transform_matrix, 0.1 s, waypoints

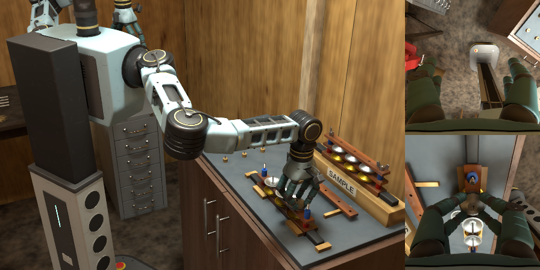R 157 -622 91, 0 0 -100, -86 50 0, 18, tips 19 -16 131, 19 18 130, -19 18 130, -19 -18 130. L 362 172 332, 0 0 -100, 0 -100 0, 112, tips 19 66 131, 19 -66 131, -19 -66 131, -19 66 131. Base. Camera -776 -1010 831, 70 53 -48, 59 -81 -2
right matrix: -0.502 -0.865 0.000 0.157 -0.865 0.502 -0.002 -0.622 0.002 -0.001 -1.000 0.091; gripper: 0.018; thumb: 0.019 -0.016 0.131; index: 0.019 0.018 0.130; middle: -0.019 0.018 0.130; ring: -0.019 -0.018 0.130
left matrix: 1.000 0.000 -0.002 0.362 0.000 -1.000 0.002 0.172 -0.002 -0.002 -1.000 0.332; gripper: 0.112; thumb: 0.019 0.066 0.131; index: 0.019 -0.066 0.131; middle: -0.019 -0.066 0.131; ring: -0.019 0.066 0.131
base: 0.000 0.000 0.000

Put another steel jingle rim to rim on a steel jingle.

right matrix: -0.502 -0.865 -0.001 0.158 -0.865 0.502 0.002 -0.623 -0.001 0.002 -1.000 0.089; gripper: 0.004; thumb: 0.018 -0.018 0.130; index: 0.019 0.016 0.129; middle: -0.019 0.017 0.129; ring: -0.019 -0.016 0.129
left matrix: 1.000 0.000 -0.001 0.362 0.000 -1.000 0.001 0.172 -0.001 -0.001 -1.000 0.332
